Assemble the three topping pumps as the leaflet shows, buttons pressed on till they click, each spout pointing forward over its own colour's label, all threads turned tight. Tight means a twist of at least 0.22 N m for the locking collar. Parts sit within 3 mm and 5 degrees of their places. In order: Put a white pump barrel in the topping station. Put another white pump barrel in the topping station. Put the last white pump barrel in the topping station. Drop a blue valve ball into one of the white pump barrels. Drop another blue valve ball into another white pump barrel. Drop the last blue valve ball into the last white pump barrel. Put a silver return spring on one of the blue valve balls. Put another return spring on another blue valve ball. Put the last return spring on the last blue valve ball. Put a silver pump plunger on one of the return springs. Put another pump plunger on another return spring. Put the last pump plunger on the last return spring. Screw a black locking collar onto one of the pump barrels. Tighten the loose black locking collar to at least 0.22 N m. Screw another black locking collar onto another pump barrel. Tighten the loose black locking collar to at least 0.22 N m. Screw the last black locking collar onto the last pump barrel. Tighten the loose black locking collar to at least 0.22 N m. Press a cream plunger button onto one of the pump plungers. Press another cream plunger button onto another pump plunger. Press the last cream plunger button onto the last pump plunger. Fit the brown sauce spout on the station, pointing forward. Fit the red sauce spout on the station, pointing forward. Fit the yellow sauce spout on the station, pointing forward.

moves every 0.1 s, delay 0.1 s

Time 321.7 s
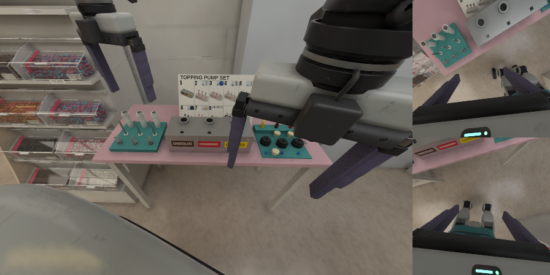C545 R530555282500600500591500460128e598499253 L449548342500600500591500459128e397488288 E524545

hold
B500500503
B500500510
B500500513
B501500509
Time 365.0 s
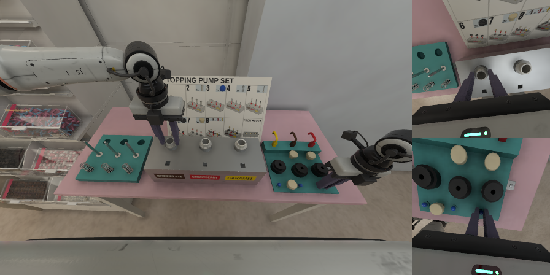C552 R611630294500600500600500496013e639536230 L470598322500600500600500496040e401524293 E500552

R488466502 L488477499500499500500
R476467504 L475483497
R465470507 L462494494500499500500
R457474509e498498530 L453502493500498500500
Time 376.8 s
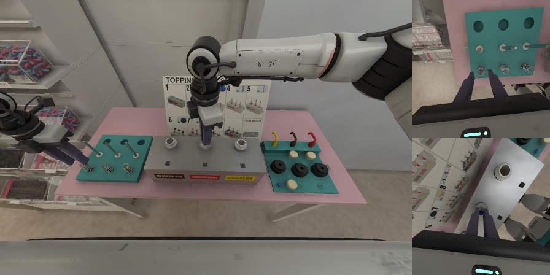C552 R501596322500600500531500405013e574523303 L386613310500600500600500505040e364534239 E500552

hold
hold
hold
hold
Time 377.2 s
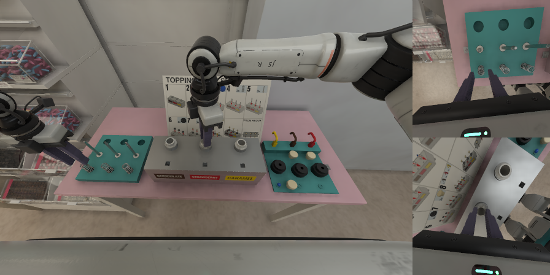C552 R501596322500600500531500405024e574523303 L386613310500600500600500505040e364534239 E500552

hold
hold
hold
hold
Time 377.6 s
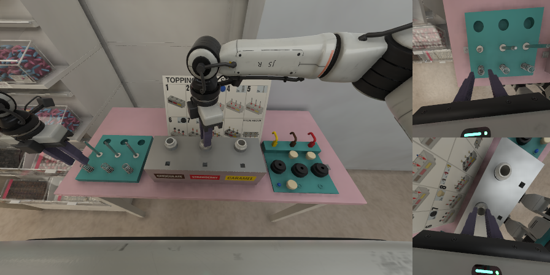C552 R501596322500600500531500405024e574523303 L386613310500600500600500505040e364534239 E500552

hold
R509492497
R521486493500499500500
R535488487
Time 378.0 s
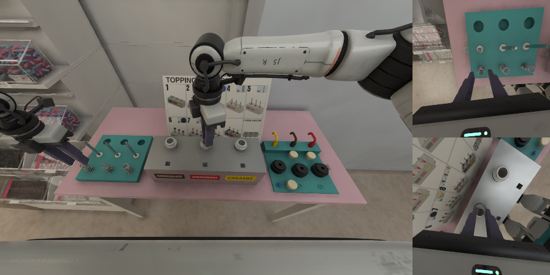C552 R504593321500600500531501405024e575522302 L386613310500600500600500505040e364534239 E500552

R546494482500499500500
R550498481500498500500
R550500481499498499500
R550501481
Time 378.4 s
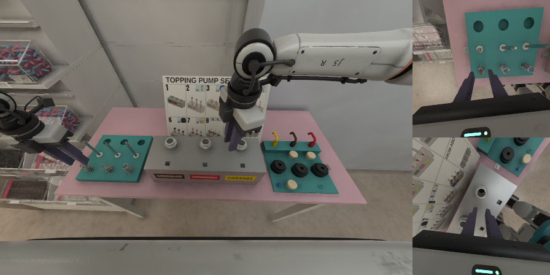C552 R523591313499600501534502406024e594520296 L386613310500600500600500505040e364534239 E500552

R551503481499499499500e546501469
R551506481
R550509481499498499500
R549513481
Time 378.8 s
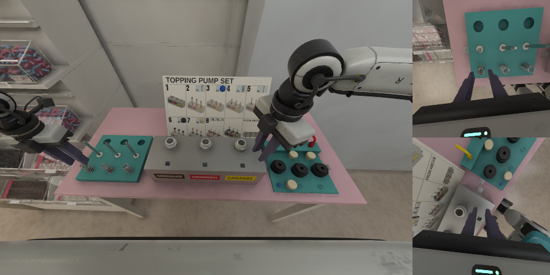C552 R545593305500600501535501406024e614522282 L386613310500600500600500505040e364534239 E500552

R547518482499499500500
R541527484499499500500
R534536487500498499500
R524543491
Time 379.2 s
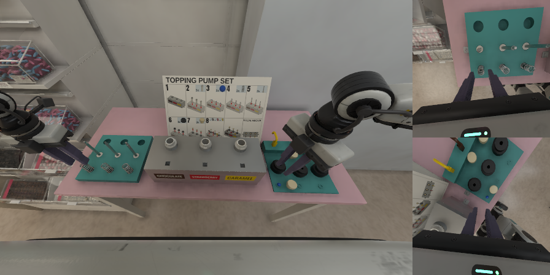C552 R565603298499600500537501407024e630529263 L386613310500600500600500505040e364534239 E500552

R514546495500499499500e504512491
R508540498
R504528499500499500500
R501514499 L500500500
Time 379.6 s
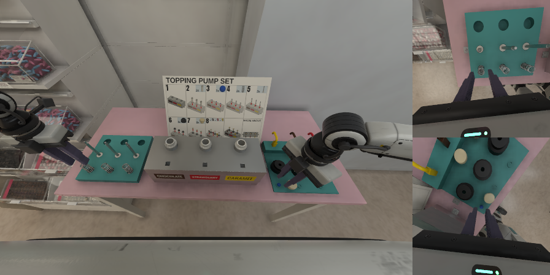C552 R571621295500600500539500408024e633535258 L386613310500600500600500505040e364534239 E500552

R500504500
hold
hold
R500508501
R500516501
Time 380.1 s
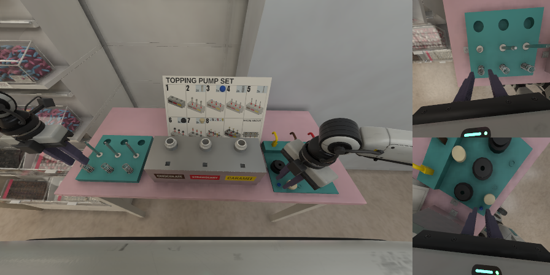C552 R571623295500600500539500408024e633536258 L386613310500600500600500505040e364534239 E500552

R500518501
R500515501
R500508500
hold
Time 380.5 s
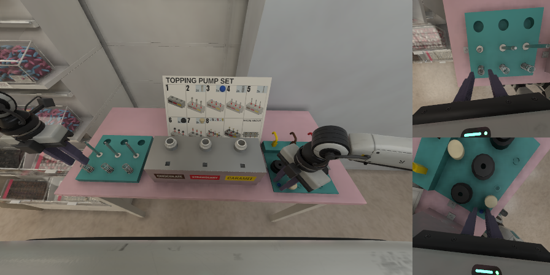C552 R571630296500600500539500408024e632538260 L386613310500600500600500505040e364534239 E500552

R500500499
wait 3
R500500500500500500486
hold
hold
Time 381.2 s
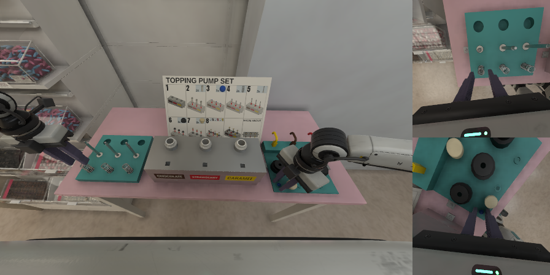C552 R571631295500600500539500408024e632539259 L386613310500600500600500505040e364534239 E500552

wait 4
R500500500500500500496
hold
hold
R500486500
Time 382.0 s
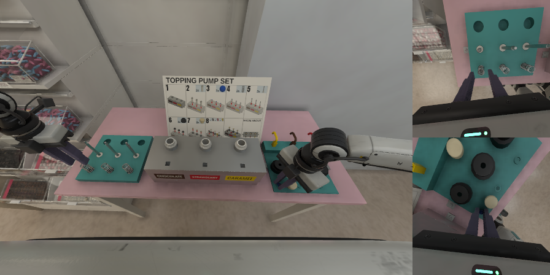C552 R571631296500600500539500408013e632539259 L386613310500600500600500505040e364534239 E500552

R500472501
R498461502
R495456503
R492453505e497483507 Le500501500
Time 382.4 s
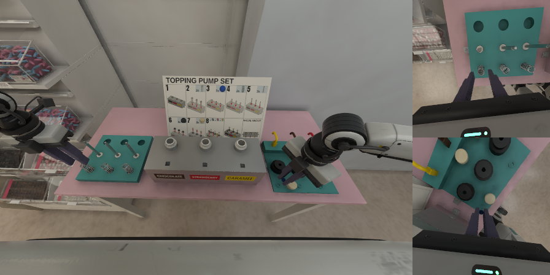C552 R570618296500600501539501408013e633536257 L386613310500600500600500505040e364534239 E500552

R487454508e494481513
R479459513
R472467518
R466475522
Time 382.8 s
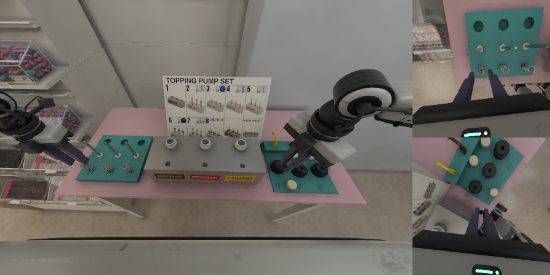C552 R563599301500600500539500408013e630528263 L386613310500600500600500505040e364535239 E500552

R462482524
R460488525
R459492526e464488534
R460498526e462491531
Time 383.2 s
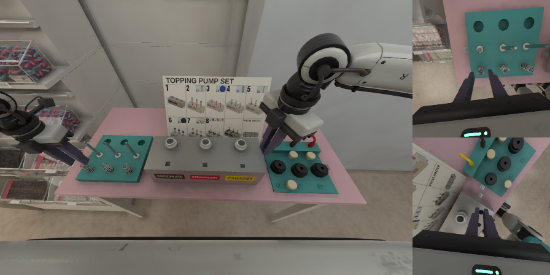C552 R546591311500600499539499408013e617523280 L386613310500600500600500505040e364535239 E500552

R463504524e466499526
R475512516
R487515509
R496511503
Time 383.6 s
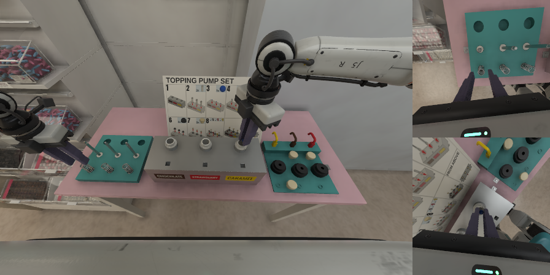C552 R533594320500600500539500408013e603522291 L386613310500600500600500505040e364535239 E500552

hold
hold
R500500500
R500500500500500500540
R500500500500500500540
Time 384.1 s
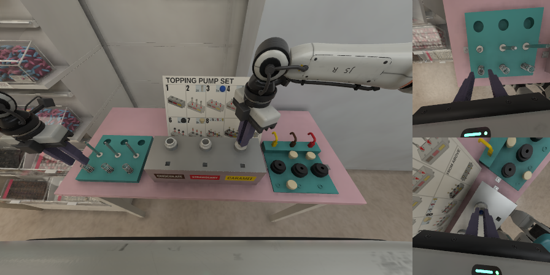C552 R532596320500600500539500408013e602523292 L386613310500600500600500505040e364535239 E500552

R500500500500500500540
R500500500500500500533
hold
hold
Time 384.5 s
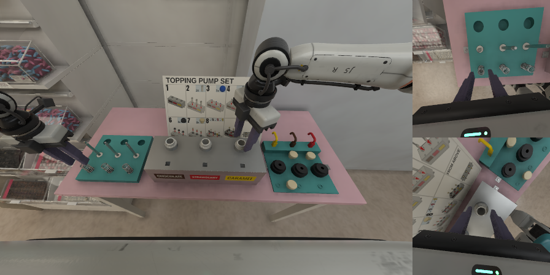C552 R532596320500600500539500408056e602523292 L386613310500600500600500505040e364535239 E500552

hold
hold
hold
hold
